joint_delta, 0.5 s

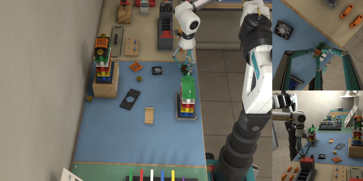R joints 95 101 -110 131 -101 79 24, 265 -384 35, 0 0 -100, -99 -12 0, 29, tips 0 -20 200, 19 10 199, -18 11 199. Torso joints 383. Base. Camera 435 868 1283, 5 -65 -76, -100 -4 -2

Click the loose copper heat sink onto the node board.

R501505504502501503497492t500506500i496498501m503498501 B500500500
